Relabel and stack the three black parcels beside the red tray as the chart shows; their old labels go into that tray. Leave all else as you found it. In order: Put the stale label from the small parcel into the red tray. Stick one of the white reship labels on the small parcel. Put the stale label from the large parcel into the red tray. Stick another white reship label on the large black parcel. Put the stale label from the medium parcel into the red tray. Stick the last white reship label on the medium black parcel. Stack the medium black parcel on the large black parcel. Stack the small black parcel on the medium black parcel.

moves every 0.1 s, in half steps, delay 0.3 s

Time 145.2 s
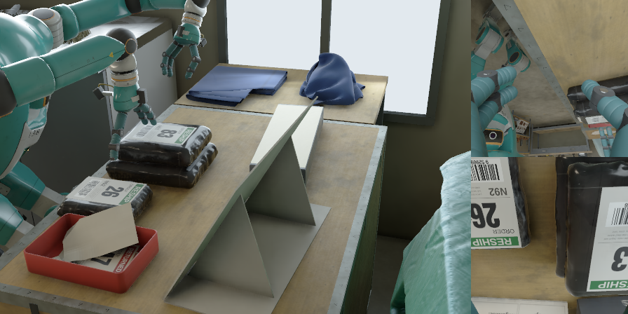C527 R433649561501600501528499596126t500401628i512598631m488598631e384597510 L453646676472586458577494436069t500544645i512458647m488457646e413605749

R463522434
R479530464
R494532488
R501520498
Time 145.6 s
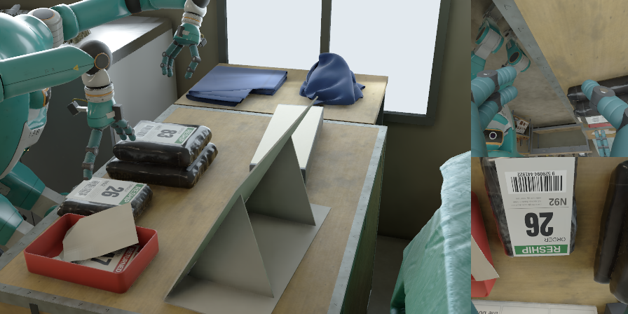C527 R424651543500600501528499596126t500401628i512598631m488598631e363594503 L453646676472586458577494436069t500544645i512458647m488457646e413605749

hold
hold
R499506502t500505504i500494503m500494503
R499512502t500508507i500494504m500494504
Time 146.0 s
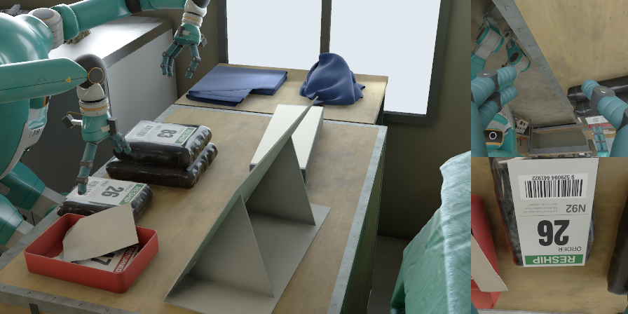C527 R422656540500600501528499596126t500401628i512598631m488598631e358594502 L453646677472586458577494436069t500544645i512458647m488457646e413605749

R499514502t500505504
R500512500t500501501i500497502m500497502
R500512500t500504503i500496502m500496502
R499516502t500503503i500497502
R497534501497500501500t500503503i500496503m500496503
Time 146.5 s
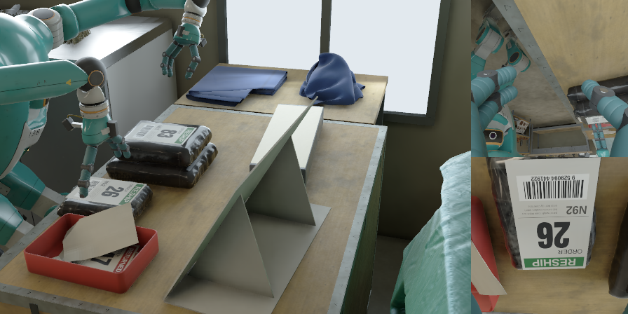C527 R422658540500600501528499596126t500407633i512593635m488593635e358594502 L453646676472586458577494436069t500544645i512458647m488457646e413605749

R497550501t500503502m500497502
R497552501t500515507i500487506m500487506
R498544499t500504502i500497501m500498501
R500536500t500509504i500493503m500494503
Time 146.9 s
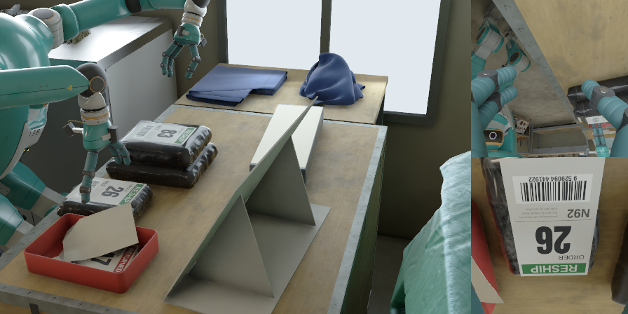C527 R421662540500600500528500596126t500410636i512589637m488589637e359595502 L453646676472586458577494436069t500544645i512458647m488457646e413605749

R500528500t500496499i500502500m500503499
R500516500t500503502i500497502m500498502
Rt500492496i500506497m500505498
hold
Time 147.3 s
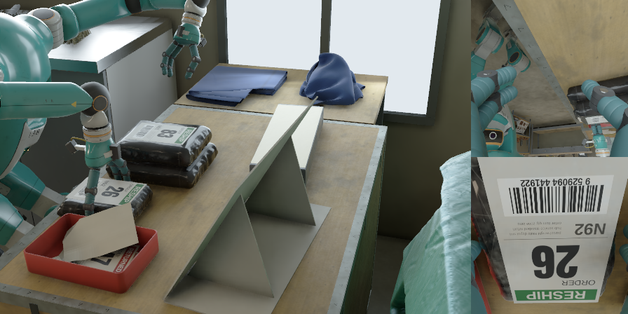C527 R421672540500600499528501596126t500419640i512582641m488582640e361597502 L453646676472586458577494436069t500544645i512458647m488457646e413605749

hold
Rt500505503i500497502m500496503
Ri500496503
Rt500506504m500494504
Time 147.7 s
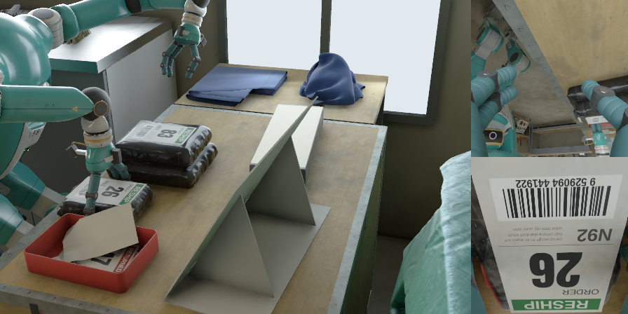C527 R421674540500600499528501596126t500413638i512585640m488585640e361597502 L453646676472586458577494436069t500544645i512458647m488457646e413605749

Rt500504503i500496503m500494504
Rt500498499i500496503m500494503
Ri500495503m500499501
Ri500494503m500499500
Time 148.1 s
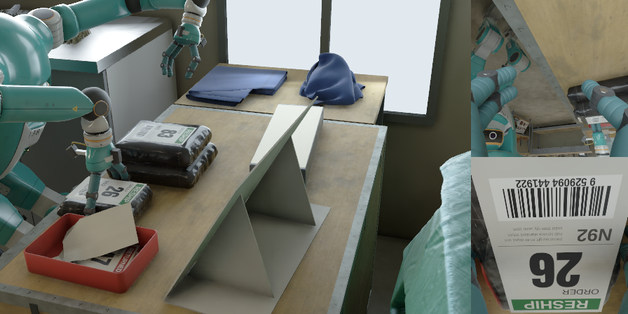C527 R421674540500600499528501596126t500417641i512583641m488582642e361597502 L453646676472586458577494436069t500544645i512458647m488457646e413605749

Rt500502501i500498501m500497501
R500498500t500508504i500495502m500493503
R500486500
R500468500i500494502
R500446500i500494502m500494502
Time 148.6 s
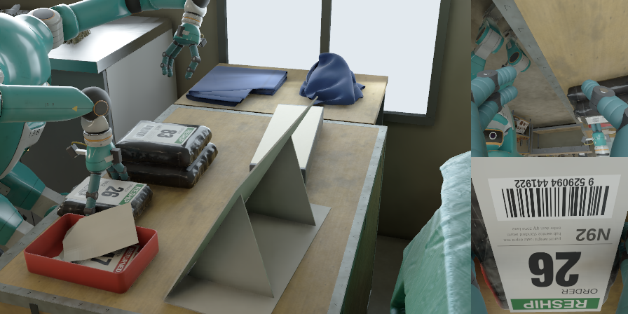C527 R421674541500600500528500596126t500416640i512578644m488579644e361597502 L453646677472586458577494436069t500544645i512458647m488457646e413605749

R500430500t500506502i500494502m500494502
R500426500t500509504i500493503m500492503
R500426500t500509504i500493503m500492503
R503426504t500502500i500498499m500499499
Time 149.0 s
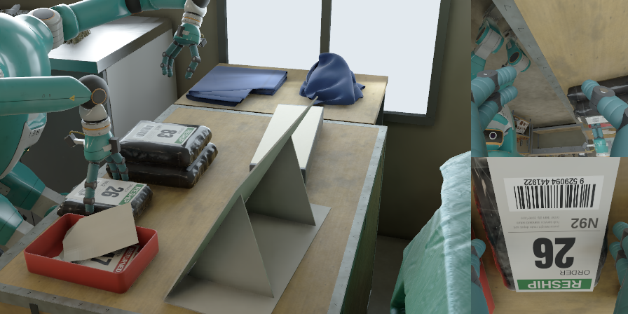C527 R421666540500600499528501596126t500422643i512573646m488573646e360596502 L453646676472586458577494436069t500544645i512458647m488457646e413605749

R502452505t500503499i500499498m500500498
Ri500500498m500500498
Rt500504500i500497499m500497499
R500500500t500504500i500496500m500496500
